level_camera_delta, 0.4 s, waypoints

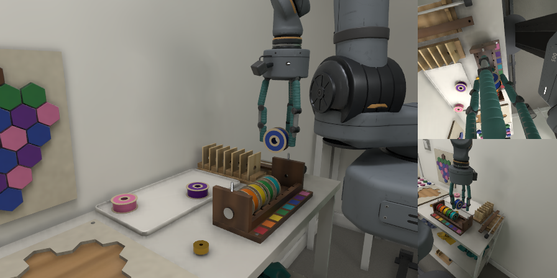R 172 155 681, 0 100 0, 99 0 -15, 67. Base. Camera 308, 0 23 97, 100 0 0

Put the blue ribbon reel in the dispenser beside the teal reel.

R495528491499500500496 B500500500
